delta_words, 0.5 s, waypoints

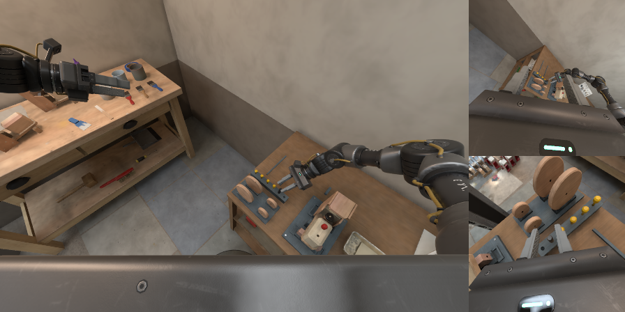R 223 735 343, -69 71 -17, -24 0 97, 31. L -318 289 435, 74 50 44, 67 -61 -43, 70. Base. Head 0 55. Camera 1622, 0 82 57, 100 0 0

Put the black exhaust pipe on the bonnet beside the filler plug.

R down 6 tipaway 0 L right 1 away 1 tipaway 0 B500500500 E497499
